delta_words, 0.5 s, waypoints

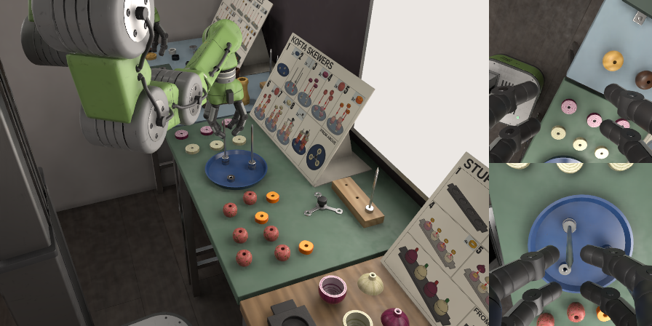R -54 661 1049, 1 100 0, 94 -1 34, 17, tips 19 -17 147, 18 16 146, -18 16 147, -18 -16 147. L -295 554 1306, 0 100 0, 70 0 72, 56, tips 18 36 146, 18 -36 146, -18 -35 146, -18 36 146. Base. Camera 795, 0 59 80, 100 1 0

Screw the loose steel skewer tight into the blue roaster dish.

R left 1 away 1 tipaway 0 close 14t500509500i500493500m500491500r500510499 L right 0 close 1t500500500i500500500m500499500r500501500 B500500500
